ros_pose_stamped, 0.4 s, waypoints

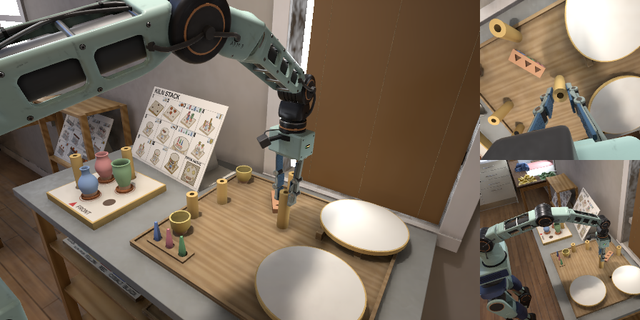R 680 -109 112, -1 0 -100, -16 -99 1, 30. Base. Camera 55 -403 539, 73 52 -44, 59 -81 2
pose: {position: {x: 0.6803, y: -0.1086, z: 0.1120}, orientation: {x: 0.997, y: -0.081, z: -0.005, w: 0.003}}
gripper: {position: 0.0305}
base: {forward: 0.0000, left: 0.0000, turn_left: 0.000}

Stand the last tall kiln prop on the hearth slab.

pose: {position: {x: 0.6803, y: -0.1086, z: 0.1160}, orientation: {x: 0.997, y: -0.080, z: -0.003, w: 0.003}}
gripper: {position: 0.0201}
base: {forward: -0.0007, left: 0.0005, turn_left: 0.000}
